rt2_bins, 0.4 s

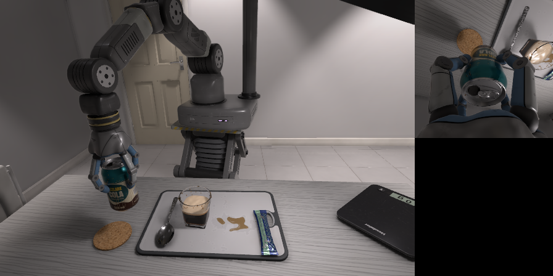R 507 -54 167, -1 0 -100, 24 97 0, 58, tips 0 -37 123, 37 0 123, 0 34 123, -34 0 123. Camera 854 290 440, -87 -32 -38, -32 95 -6

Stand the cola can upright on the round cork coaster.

0 140 99 94 127 127 131 168 128 128 128 128 128 128 128 128 128 128 128 128
